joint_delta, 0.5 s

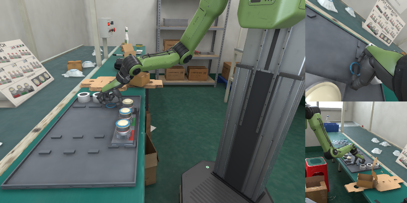R joints -1 29 91 -66 53, 463 -418 774, 0 -2 -100, 69 -72 1, 29, tips 16 16 108, 16 77 108, 6 43 74, -10 40 66. Torso joints 747. Base. Camera 768 290 1150, -56 -71 -43, -79 61 1

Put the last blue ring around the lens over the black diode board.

R501498493506499481t501505498i501495499m500500499r500500500 B500500500
